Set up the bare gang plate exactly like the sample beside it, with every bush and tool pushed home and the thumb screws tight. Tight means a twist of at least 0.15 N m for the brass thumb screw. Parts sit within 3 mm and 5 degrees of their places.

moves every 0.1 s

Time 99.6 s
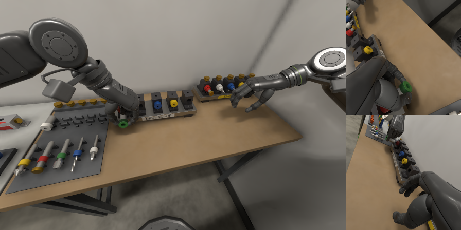C546 R568567329473596493406475522040t515519625i523574625m506575625r490540566l479539560e631553263 L468573309475597498406476477011t515471624i515435625m507455563r490458556l478458551e393535262 E485531

L551499512505501494500e527499522
L551499512505501494500e530499522
L552499512505501494500e532500521
L551499512506501494500e533500519
L552499512506502494500e533501517
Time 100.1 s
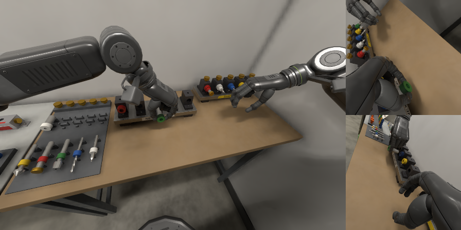C546 R568567329473596493406475522040t515519625i523574625m506575625r490540566l479539560e631553262 L497573317486599507403488477011t515471624i515435625m507455563r490458556l478458551e410534274 E485531

L551500512506502494500e536502517
L550500512505501494500e537503515
L548499512505501494500e537504513
L538498514505501495500e532504510
L525499516504501497500e525505507
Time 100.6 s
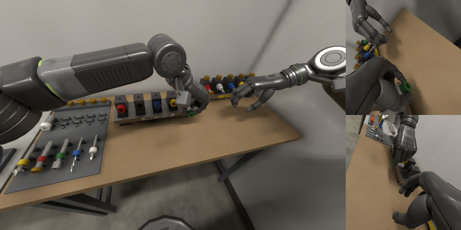C547 R567567328473596493406475522040t515519625i523574625m506575625r490540566l479539560e630553262 L522573324495599514402498479011t515471624i515435625m507455563r490458556l478458551e429534281 E485531

L511498518503500498500e517504504
L502499516
L498499509
hold
hold
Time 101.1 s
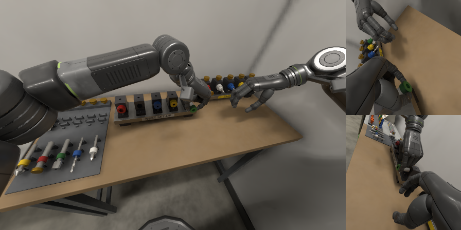C546 R567567329473596493406475522040t515519625i523574625m506575625r490540566l479539560e631553262 L524574330496599516402500479011t515471624i515435625m507455563r490458556l478458551e434536283 E485531

hold
L499498501500501499500
L499499503499501499500e505498501
L498499504499501500500e505494500
L498498504e506493500
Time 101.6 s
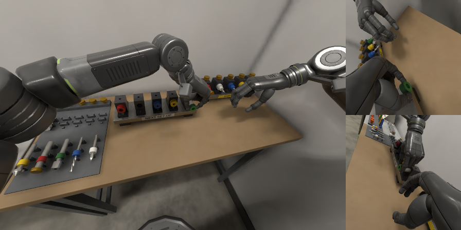C547 R567567328473596493406475522040t515519625i523574625m506575625r490540566l479539560e631553262 L524573332497599515402500480011t515471624i515435625m507455563r490458556l478458551e435535282 E485531

hold
hold
hold
hold
L497498506
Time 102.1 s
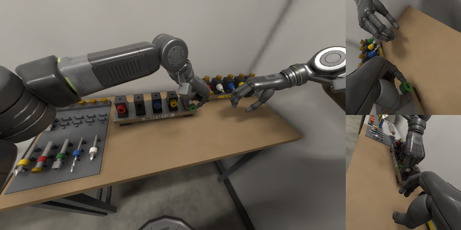C546 R567567329473596493406475522040t515519625i523574625m506575625r490540566l479539560e631553262 L523573333497599515402500480011t515471624i515435625m507455563r490458556l478458551e435534282 E485531

L495498514
L495499517
L495499516
L496498512
L497498508500500500500t502484495i502515495
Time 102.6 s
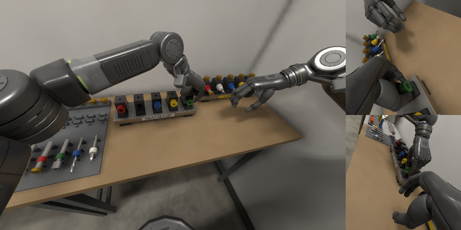C546 R567567329473596493406475522040t515519625i523574625m506575625r490540566l479539560e631553262 L521573341497599515402500480011t516471624i515435625m507455563r490458556l478458551e439537283 E485531

Lt501495499i501505499
Lt499500500i500499500
Lt498501500i500499500
Lt499502500i500498500
Lt498503500i500498500
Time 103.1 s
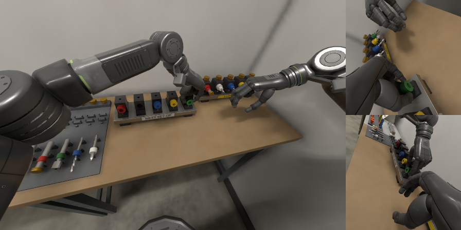C546 R567567329473596493406475522040t515519625i523574625m506575625r490540566l479539560e631553262 L521573342497599515402500480014t517473624i515433625m507455563r490458556l478458551e439537284 E485531

Lt498504500i500496500
Lt498504500
L499499499t498504500i500498500
Lt498502499
Li500501500
Lt500499500m500501503r500501502l500501502
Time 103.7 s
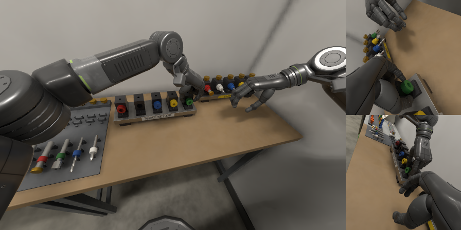C546 R567567329473596493406475522040t515519625i523574625m506575625r490540566l479539560e631553262 L521573342497599515402500480021t515478624i515429625m507455563r490458556l478458551e439537283 E485531

Lt501500501i500499500m500501506r500501504
Lr500501503l500502505
Lm500500506
L499497498m500500505r500500502l501501504
L499488496l501501503
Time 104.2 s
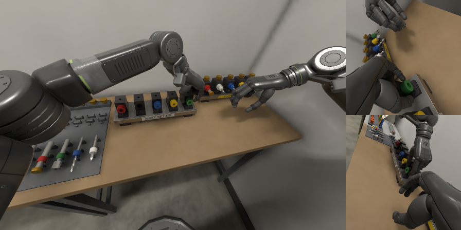C546 R567567329473596493406475522040t515519625i523574625m506575625r490540566l479539560e631553262 L521573342497599515402500480021t515478624i515428625m507456571r490459560l478461557e439537283 E485531

L497478493t500499500m499500503r500501506l501500503
L486472491t500495499i500504499r500501504e489482494
L471474490499500501500t500499500i500501500r500501504e479481492
L458481489498499502500t500496499i500504499r500500501e470487491
L451491487497499502500t500502501i500499501r500500501e464496491
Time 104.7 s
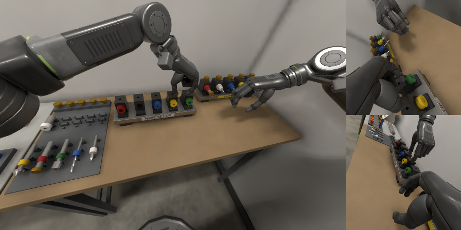C546 R567567329473596493406475522040t515519625i523574625m506575625r490540566l479539560e630553262 L510562338495599514402498480017t515476624i515430625m506456574r490460566l479461560e430529280 E485531

L448497487497499503500e462500489
L447498487497499504500e463499486
L448498487497499504500t500501500e466499485
L448499487497500504500e468502485
L448500487497500504500e469505484
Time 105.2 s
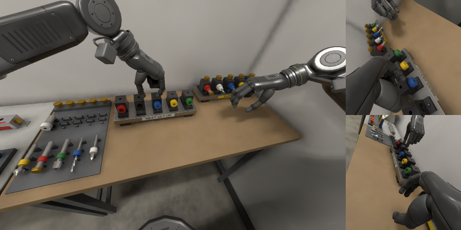C546 R568567329473596493406475522040t515519625i523574625m506575625r490540566l479539560e631553262 L482561331489599509403491478020t515477625i516429626m506456574r490460566l479461560e409529272 E485531

L447499488497499503500e471502483
L447498487497499503500
L447499487497499504500
L448499487497499504500
L448499487496499504500e479501480
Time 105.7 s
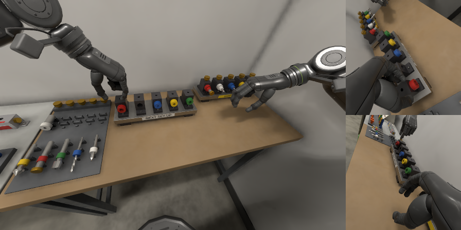C547 R568567328473596493406475522040t515519625i523574625m506575625r490540566l479539560e631553262 L453561324483598504404484477020t515478625i516429626m506456574r490460566l479461560e393531261 E485531

L447499487496499504500e481501481
L448499488497499504500e482501480
L448500488497500504500
L448498487497500504500
L447499487497499504500e487498481
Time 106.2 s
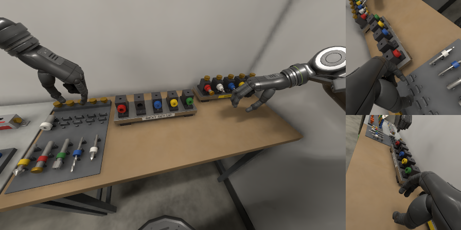C547 R568567329473596493406475522040t515519625i523574625m506575625r490540566l479539560e631553262 L425561318476597498406476478020t515478625i516429626m506456574r490460566l479461560e383532250 E485531

L448500487497499504500e489498483
L451504488498499503500e489502483
L454511489498499503500
L466520492498500503500
L479529494
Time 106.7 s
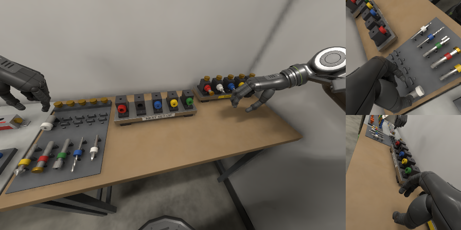C546 R568567329473596493406475522040t515519625i523574625m506575625r490540566l479539560e631553263 L400566312471595493407470477020t515478625i516429626m506456574r490460566l479461560e377535242 E485531

L490529497
L496524498
L499513499
hold
hold
hold
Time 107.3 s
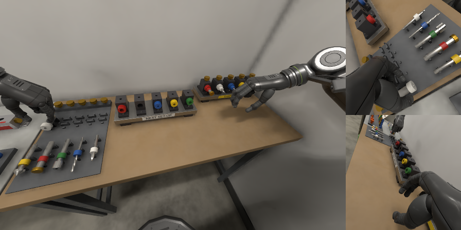C546 R568567329473596493406475522040t515519625i523574625m506575625r490540566l479539560e631553263 L397577312470595493407469478020t515478625i516429626m506456574r490460566l479461560e375540240 E485531

hold
L501499499
hold
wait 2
L500508499500499500500
L500516499e499503500
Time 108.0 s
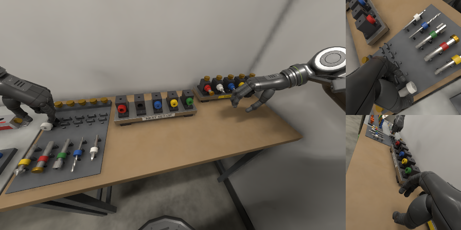C546 R568567329473596493406475522040t515519625i523574625m506575625r490540566l479539560e631553263 L398578312470595493408469477020t515478625i516429626m506456574r490460566l479461560e375540240 E485531

L499520499499499500500
L500516499500499500500
L500510498
hold
hold
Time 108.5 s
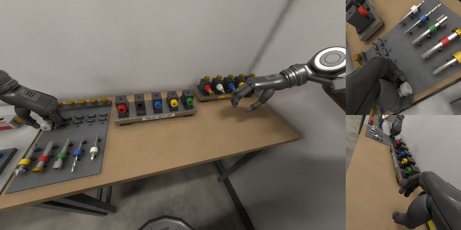C546 R568567329473596493406475522040t515519625i523574625m506575625r490540566l479539560e631553263 L398585312470595492408469476020t515478625i516429626m506456574r490460566l479461560e374542239 E485531

Lt500496500i500504500
Lt500491500i500509500
Lt500497499i500504499
Lt501491498i501509498m500500499r500500499l500500499
Lt501484495i502515495m500500497r500500497l500500497
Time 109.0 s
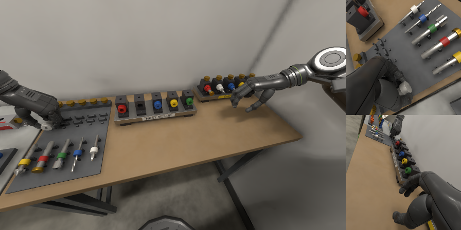C546 R568567329473596493406475522040t515519625i523574625m506575625r490540566l479539560e631553263 L398585312470595492408469476012t515472624i516434625m506456573r490460566l479461559e374542239 E485531

Lt502478493i503521493
Lm500500497r500500497
Lt502479493i503521492m500500497r500500497l501499498
Lt502479493m500500497l501499498
Lm500500497r500500497l501499498
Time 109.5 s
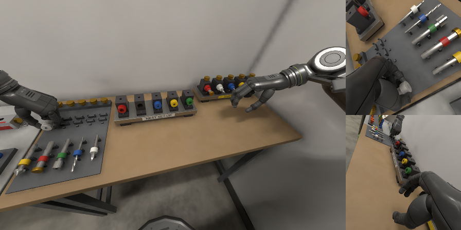C546 R568567329473596493406475522040t515519625i523574625m506575625r490540566l479539560e631553263 L398585312470595492408469476010t515471624i516435625m506456568r490460561l479460555e374542239 E485531

Lm500500497r500500497l500500498
L500497499
L500489499m500500497r500499497l500500498
L502481499
L513478496
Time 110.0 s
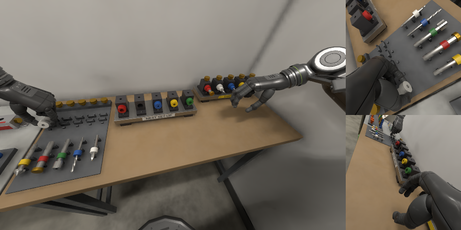C546 R568567329473596493406475522040t515519625i523574625m506575625r490540566l479539560e631553262 L399580311470595492408469476010t515471624i516435625m506456564r491459557l479460552e375541239 E485531

L526480493m500499498r499499499l500499499
L540485491e504491505
L549490489e505490506
L552492488r500498499l500499499
L552493488
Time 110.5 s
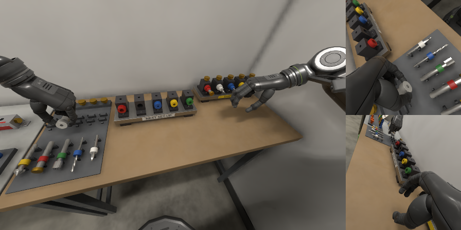C546 R568567329473596493406475522040t515519625i523574625m506575625r490540566l479539560e631553263 L422574306470595492408469476011t515471624i516435625m506455563r490458556l478458551e377537241 E485531

L553494489501500499500
L553494492502501498500e512493517
L552495497504501495500e512493516
L551497502505501493500e513495517
L551499507507502491500e513502519
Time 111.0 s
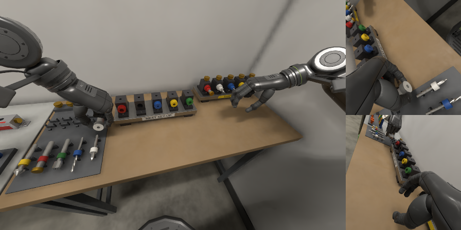C546 R568567329473596493406475522040t515519625i523574625m506575625r490540566l479539560e631553263 L451572305476597498406477476011t515471624i516435625m506455563r490457556l478458551e383533250 E485531

L550500510509503489500e513503518
L548500511510503489500
L545499511509502490500
L537500513508502491500
L525500516506501493500
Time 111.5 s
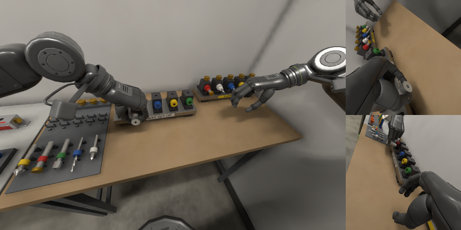C546 R568567329473596493406475522040t515519625i523574625m506575625r490540566l479539560e631553263 L476573313494599514402497478011t515471624i516435625m506455563r490457556l478458551e390535260 E485531

L511499518504501496500
L501499516
L498499509501500499500
hold
hold
hold
